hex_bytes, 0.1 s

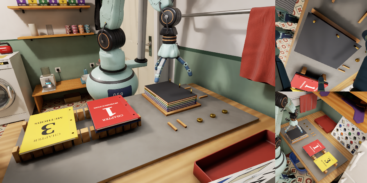R 131 240 722, -1 100 1, 41 2 -91, 142, tips 0 -102 133, 88 51 134, -89 52 134. Base. Camera 363, -2 40 92, 100 4 0

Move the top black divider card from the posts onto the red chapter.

800800800800800800000800800800800800800800800800800800800
